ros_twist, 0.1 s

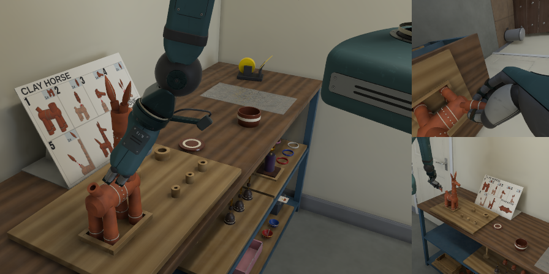R 427 346 234, 66 -17 -74, -26 86 -43, 15, tips 16 30 124, 21 61 125, 4 59 125. Base. Camera -148 679 648, 64 -61 -46, -67 -74 4

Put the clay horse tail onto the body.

twist: {linear: {x: 0.148, y: 0.156, z: -0.011}, angular: {x: -0.14, y: -0.01, z: 0.13}}
gripper: {position: 0.000}
thumb: {thumb_x: 0.000, thumb_y: 0.000, thumb_z: 0.000}
index: {index_x: 0.000, index_y: 0.000, index_z: 0.000}
middle: {middle_x: 0.000, middle_y: 0.000, middle_z: 0.000}
cmd_vel: {linear: {x: 0.000, y: 0.000}, angular: {z: 0.00}}
